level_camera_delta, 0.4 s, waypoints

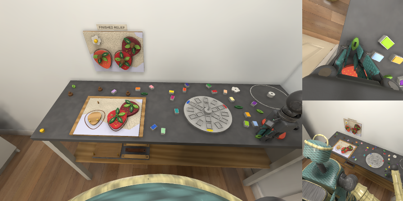R 542 593 342, 0 100 0, -2 0 100, 18. Base. Head -8 46. Camera 611, 0 72 70, 100 0 0

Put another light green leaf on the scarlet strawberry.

R500476500500500500493 B500500500
